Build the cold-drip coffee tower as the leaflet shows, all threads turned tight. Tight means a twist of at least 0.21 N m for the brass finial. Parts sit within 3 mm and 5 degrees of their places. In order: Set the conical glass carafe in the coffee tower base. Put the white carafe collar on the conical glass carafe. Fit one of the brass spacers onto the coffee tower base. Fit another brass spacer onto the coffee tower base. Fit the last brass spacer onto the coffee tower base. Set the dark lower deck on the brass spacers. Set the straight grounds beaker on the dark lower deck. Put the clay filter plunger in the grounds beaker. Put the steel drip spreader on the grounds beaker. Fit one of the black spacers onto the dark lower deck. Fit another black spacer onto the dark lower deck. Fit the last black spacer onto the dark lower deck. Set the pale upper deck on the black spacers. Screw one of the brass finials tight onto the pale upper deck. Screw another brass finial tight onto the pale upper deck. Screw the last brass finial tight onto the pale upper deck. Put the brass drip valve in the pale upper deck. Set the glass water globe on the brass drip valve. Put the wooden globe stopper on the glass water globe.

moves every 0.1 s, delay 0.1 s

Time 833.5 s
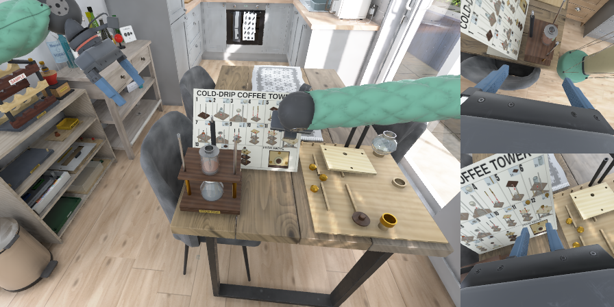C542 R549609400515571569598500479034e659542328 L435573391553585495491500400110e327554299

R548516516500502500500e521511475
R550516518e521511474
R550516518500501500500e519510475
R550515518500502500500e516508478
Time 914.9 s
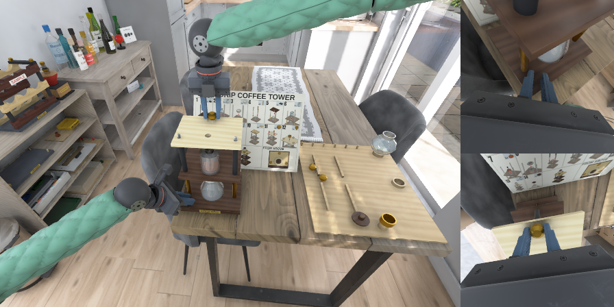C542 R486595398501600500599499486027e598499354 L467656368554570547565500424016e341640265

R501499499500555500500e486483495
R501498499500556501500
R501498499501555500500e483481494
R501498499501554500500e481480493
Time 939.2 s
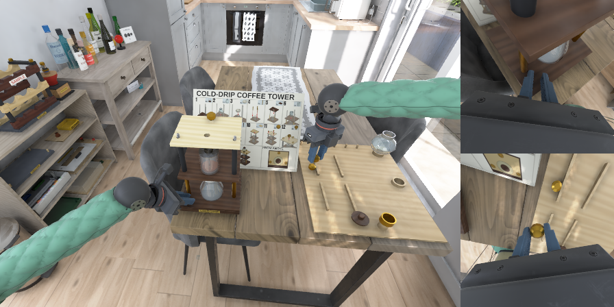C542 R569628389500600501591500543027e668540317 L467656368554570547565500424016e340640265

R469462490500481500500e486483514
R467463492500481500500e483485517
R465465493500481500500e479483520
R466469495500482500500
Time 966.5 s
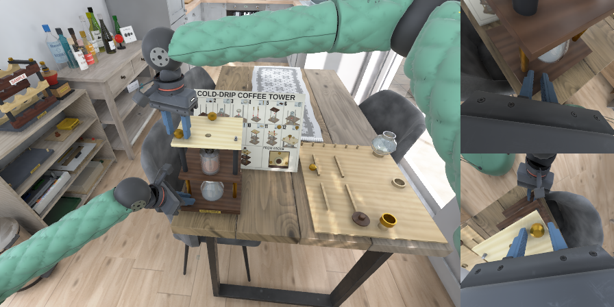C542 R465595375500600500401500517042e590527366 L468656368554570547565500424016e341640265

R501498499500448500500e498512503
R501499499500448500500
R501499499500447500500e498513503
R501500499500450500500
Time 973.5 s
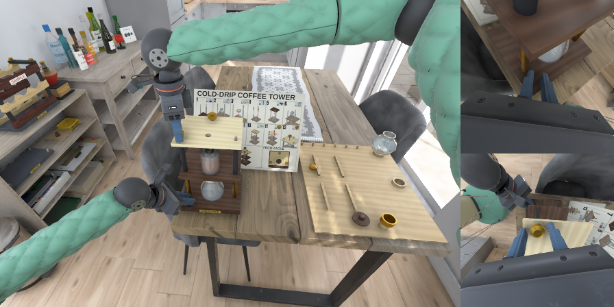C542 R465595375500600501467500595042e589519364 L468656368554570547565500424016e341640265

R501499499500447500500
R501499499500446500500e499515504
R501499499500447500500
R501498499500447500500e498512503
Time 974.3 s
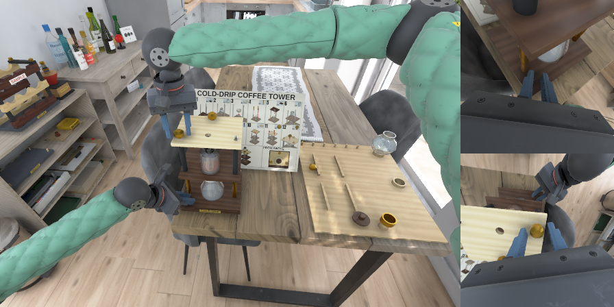C542 R465595375500600500406500465042e591529366 L468656368554570547565500424016e341640265

R501499499500450500500e498514503
R502499500500470500500
R501499499500488500500
hold
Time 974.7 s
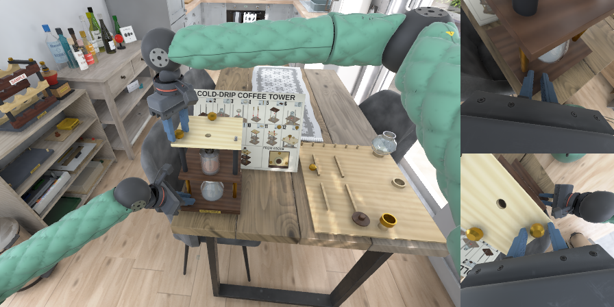C542 R465595375500600500448500415042e591533367 L468656368554570547565500424016e341640265

R501498499500500500478
hold
hold
hold
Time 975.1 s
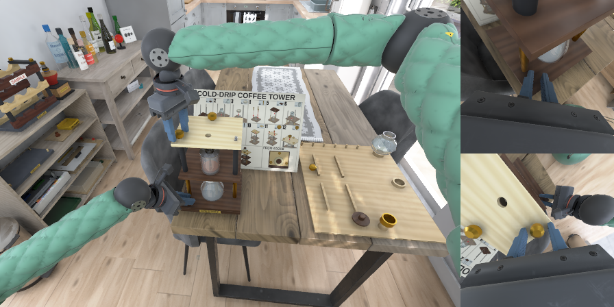C542 R465595375501600500448500414032e591533367 L468656368554570547565500424016e341640265

hold
hold
R501499499500504500500
R501499499500522500504e498497500
R501499499501542501500
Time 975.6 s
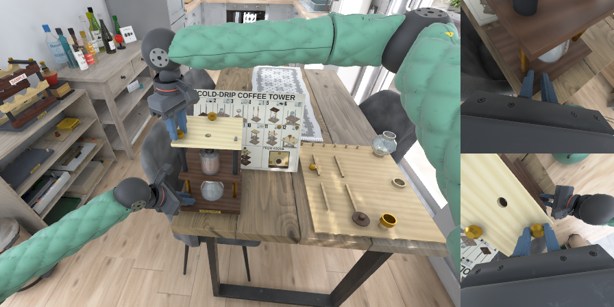C542 R465595375501600500443500418027e590532367 L468656368554570547565500424016e341640265

R501499499501551501500e498493499
R501499499500553500500
R501499499500553500500e497492499
R501499499500554501500
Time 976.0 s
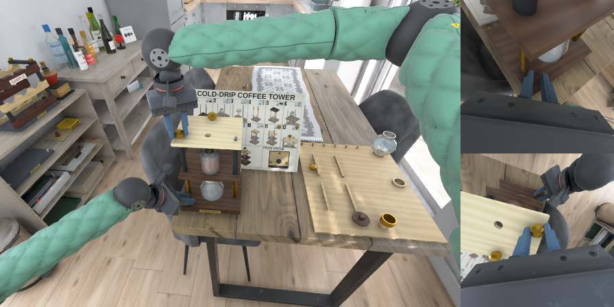C542 R465595375500600501405500468027e590529366 L468656368554570547565500424016e341640265

R501499499500553501500e497493499
R501499499500553500500
R501499499500553500500e496491499
R501499499500554500500
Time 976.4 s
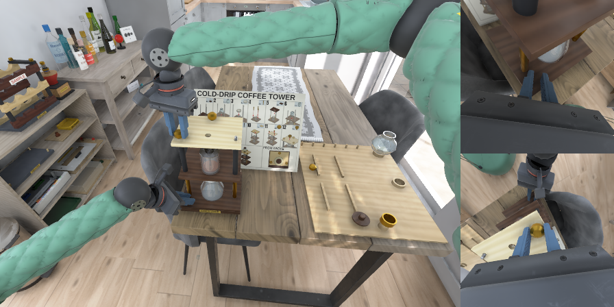C542 R465595375500600500416500554027e590523365 L468656368554570547565500424016e341640265

R501499499501553500500e495492499
R501499499501553500500e495489498
R501499499500553501500
R501499499500553501500e496490498
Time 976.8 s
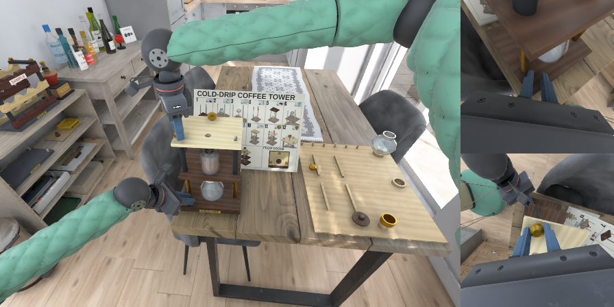C542 R465595375501600500480500598027e589518364 L468656368554570547565500424016e341640265

R501499499501552500500
R501499499501553500500e495487497
R501499499500552501500
R501499499500552500500e494488497
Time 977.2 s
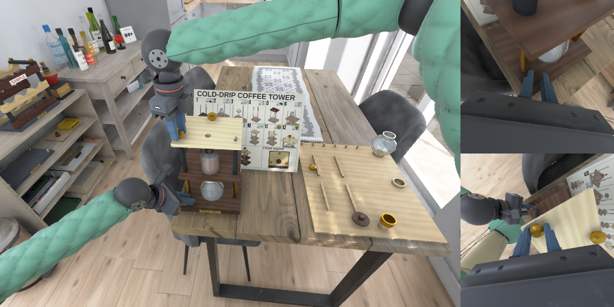C542 R465595375500600501555499584027e587512362 L468656368554570547565500424016e341640265

R501499499500553500500
R501499499500551500500e493488497
R501499499500540500500
R501499499501526500500
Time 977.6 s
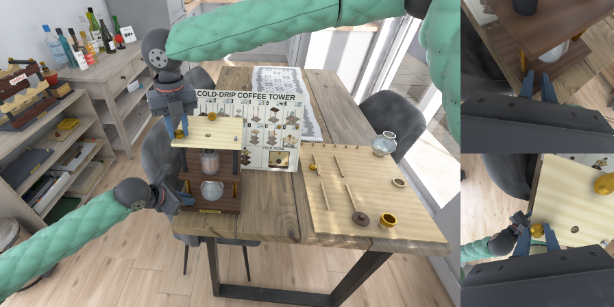C542 R465595375501600500595499530027e586506360 L468656368554570547565500424016e341640265

R501499499501520500500e495495499
R501499499500519500500
R501499499500520501500
R501499499500520501500
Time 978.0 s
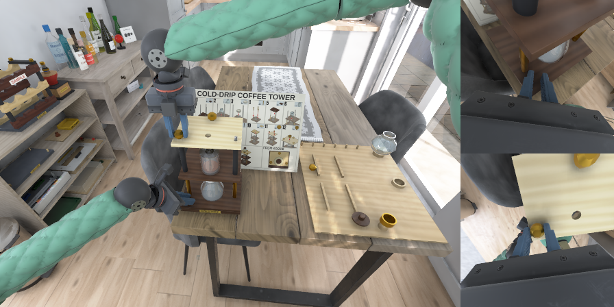C542 R465595375501600500600499492027e584502359 L468656368554570547565500424016e341640265

R501499499500520500500e494495499
R501498499500520500500
R501498499500521500500
R501498499501520500500
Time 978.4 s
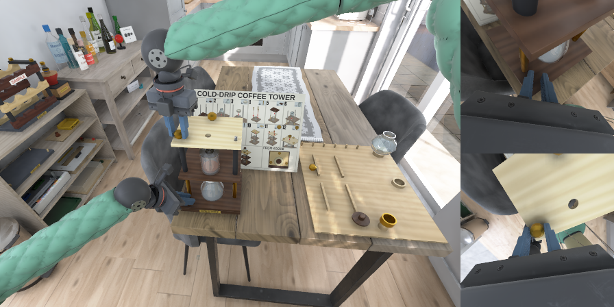C542 R465595375500600500594500467028e584500358 L468656368554570547565500424016e341640265

R501498499501520500500
R501499499500520500500e493494498
R501499499500520500500
R501498499500520500500
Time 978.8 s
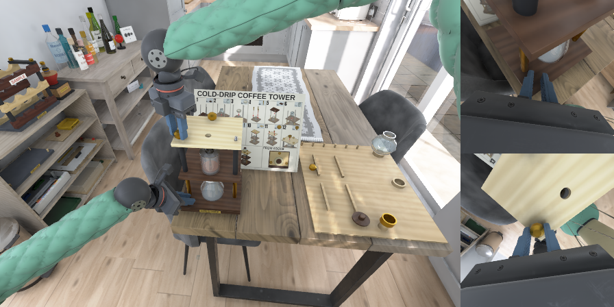C542 R465595375501600501581500441027e582496356 L468656368554570547565500424016e341640265

R502498500500520500500
R502498500500519501500
R502498499500513500500
R501498499500505500500
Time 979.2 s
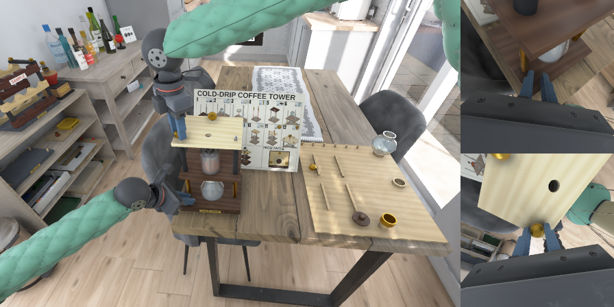C542 R465595375500600500559500419028e581493355 L468656368554570547565500424016e341640265

hold
hold
R501498499500500500515
hold
hold
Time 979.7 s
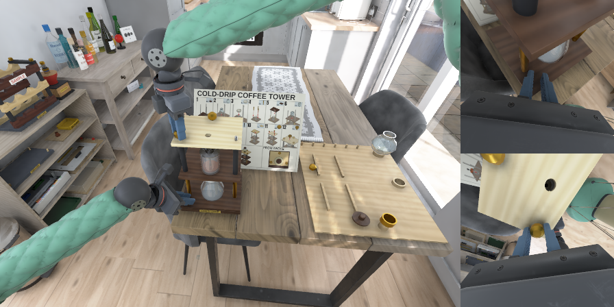C542 R465595375501600500557500418027e581493355 L468656368554570547565500424016e341640265

hold
R501499499
hold
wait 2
R501491499e498498500
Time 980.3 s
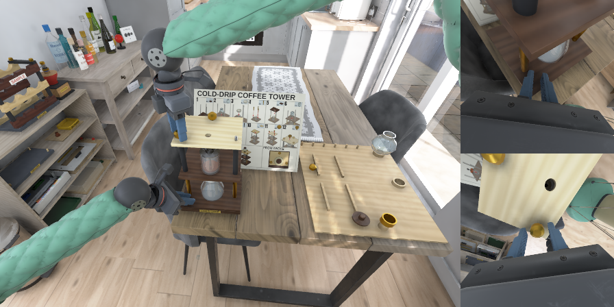C542 R465595375501600500557500418042e581493355 L468656368554570547565500424016e341640265

R502483499
R509477502
R516477505500499500506
R521482507500493500500
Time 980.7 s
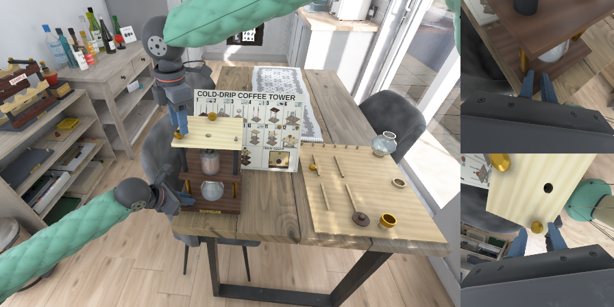C542 R467588376501600500557500418042e583490353 L468656368554570547565500424016e342640265

R524489508500487500500
R527494509500483500500e523510499
R528495510500482500500e524511499
R531495510500481500500e527513499
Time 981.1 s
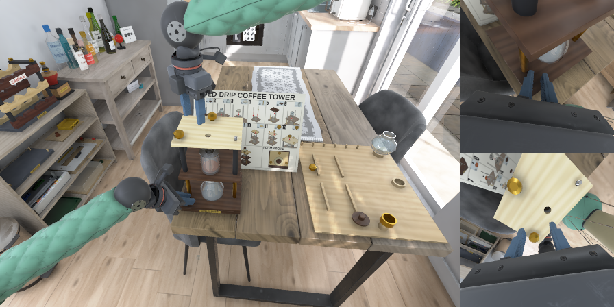C542 R477584379500600500572500431048e593491351 L468656368554570547565500424016e341640265

R534495512500481500500e530515498
R537497512500481500500e531516497
R537499512500482500500e529516496
R537501512500482500500e529516495
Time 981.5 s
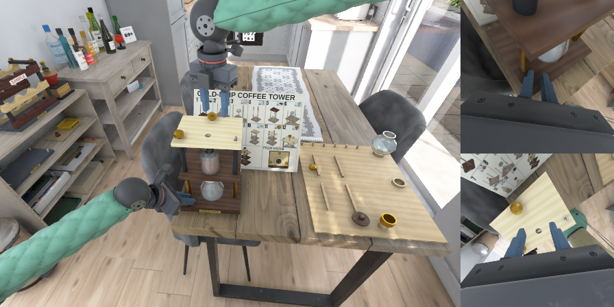C542 R492583385500600500589500454048e607496349 L467656368554570547565500424016e341640265

R538503511500481499500e528518495
R537505510500481499500e528518495
R536507509500482500500e526519495
R536509508500482500500e526518494
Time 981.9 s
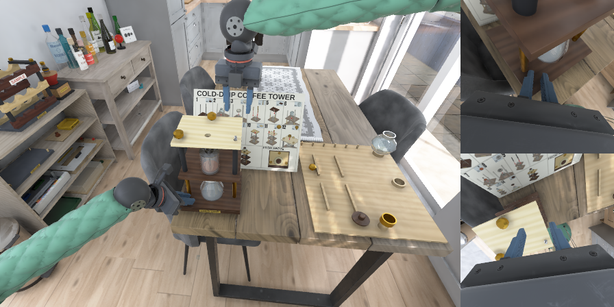C542 R507585390500600500598500481048e621502345 L467656368554570547565500424016e341640265

R533511506500482500500e523518494
R533513506500481500500e521518494
R533514505500481500500
R533515505500481500500
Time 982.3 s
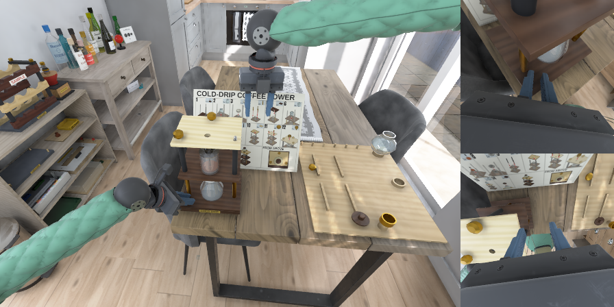C542 R522590393500600500600500509048e632509341 L467656368554570547565500424016e340640265

R533518505500482500500
R533519505501482499500e519518492
R532519504501481499500e517516492
R531520504500481500500e517517492
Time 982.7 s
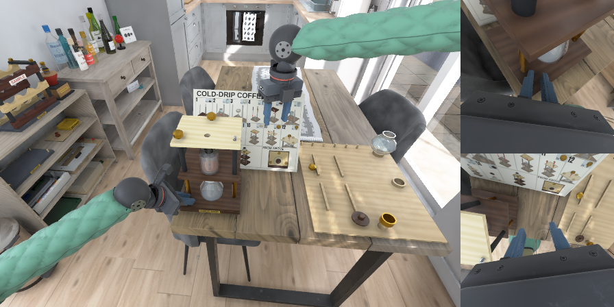C542 R536598396500600501593500536048e643517336 L467656368554570547565500424016e340640265

R530521504500482500500
R528521505500482500500
R528522505500481500500
R528523506500481499500
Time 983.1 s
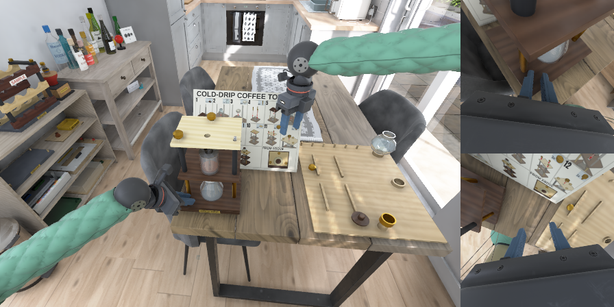C542 R550610399499600500577500563048e653526330 L467656368554570547565500424016e340640265

R528525506500482499500e508515496
R528527507500482500500e509516495
R527528508500481500500e508516496
R526528508501481500500e505515498
